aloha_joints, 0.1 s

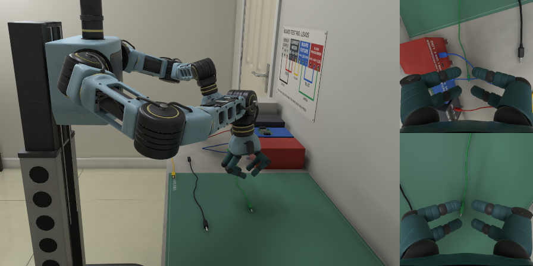R joints 69 49 -75 104 70 -86 42, 500 -194 73, 14 1 -99, 97 19 14, 14, tips 19 -15 109, 19 15 109, -19 15 109, -19 -15 109. L joints 66 42 -70 120 60 -90 61, 462 97 120, 32 -11 -94, -93 17 -34, 14, tips 19 15 109, 19 -15 109, -19 -15 109, -19 15 109. Torso joints 668. Base. Camera 291 -1075 509, 8 94 -33, 100 -7 3
[1.146, 0.735, -1.219, 2.096, 1.043, -1.565, 1.064, 0.13, 0.019, 0.015, 0.109, 0.019, -0.015, 0.109, -0.019, -0.015, 0.109, -0.019, 0.015, 0.109, 1.198, 0.849, -1.312, 1.812, 1.219, -1.504, 0.739, 0.13, 0.019, -0.015, 0.109, 0.019, 0.015, 0.109, -0.019, 0.015, 0.109, -0.019, -0.015, 0.109, 0.668, 0.000, 0.000, 0.000]

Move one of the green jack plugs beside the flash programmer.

[1.118, 0.711, -1.207, 2.085, 1.014, -1.568, 1.217, 0.13, 0.019, 0.015, 0.109, 0.019, -0.015, 0.109, -0.019, -0.015, 0.109, -0.019, 0.015, 0.109, 1.164, 0.774, -1.320, 1.643, 1.252, -1.521, 0.802, 0.13, 0.019, -0.016, 0.109, 0.019, 0.015, 0.109, -0.019, 0.015, 0.109, -0.019, -0.015, 0.109, 0.668, 0.000, 0.000, 0.000]
